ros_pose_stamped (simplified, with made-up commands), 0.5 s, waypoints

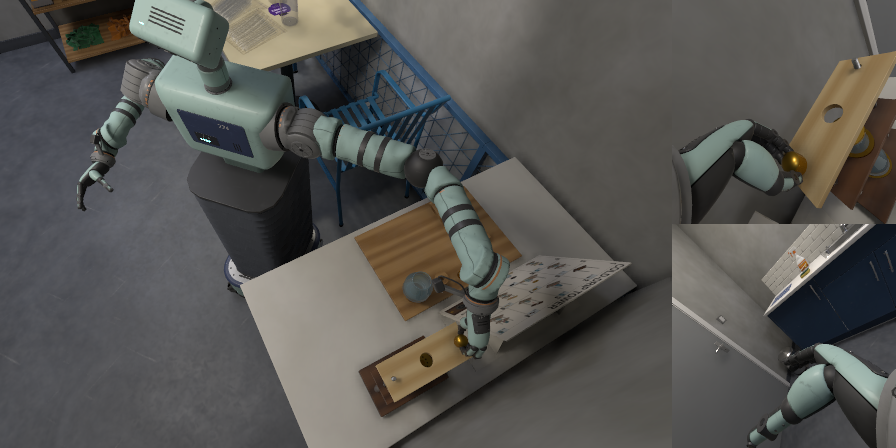R 295 -333 198, 67 73 -10, 69 -67 -27, 81, tips 13 -10 103, 18 89 104, 3 90 105. L 387 729 306, -2 0 -100, -88 -48 1, 19, tips 12 -23 104, 20 -56 105, 5 -53 104. Base. Camera 628 492 1115, -46 -13 -88, -31 95 3
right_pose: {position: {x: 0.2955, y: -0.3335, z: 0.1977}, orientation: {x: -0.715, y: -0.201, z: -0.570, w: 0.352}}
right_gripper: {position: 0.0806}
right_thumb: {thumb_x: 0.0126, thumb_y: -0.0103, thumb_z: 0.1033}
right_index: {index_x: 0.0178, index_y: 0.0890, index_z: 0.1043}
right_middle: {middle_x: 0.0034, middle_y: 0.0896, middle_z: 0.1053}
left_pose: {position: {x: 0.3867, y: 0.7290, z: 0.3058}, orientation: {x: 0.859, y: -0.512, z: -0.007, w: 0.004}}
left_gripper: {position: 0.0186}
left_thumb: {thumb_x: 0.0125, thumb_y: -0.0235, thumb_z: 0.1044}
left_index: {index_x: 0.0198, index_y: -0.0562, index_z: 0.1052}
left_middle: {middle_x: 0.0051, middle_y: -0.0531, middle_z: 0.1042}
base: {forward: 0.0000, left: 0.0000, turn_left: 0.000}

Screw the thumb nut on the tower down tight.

right_pose: {position: {x: 0.2966, y: -0.3336, z: 0.1974}, orientation: {x: -0.715, y: -0.200, z: -0.570, w: 0.352}}
left_pose: {position: {x: 0.3907, y: 0.7281, z: 0.3047}, orientation: {x: 0.717, y: -0.697, z: -0.001, w: 0.000}}
left_gripper: {position: 0.0044}
left_thumb: {thumb_x: 0.0124, thumb_y: -0.0366, thumb_z: 0.1003}
left_index: {index_x: 0.0186, index_y: -0.0491, index_z: 0.1035}
left_middle: {middle_x: 0.0052, middle_y: -0.0501, middle_z: 0.1027}
base: {forward: 0.0001, left: -0.0001, turn_left: 0.000}
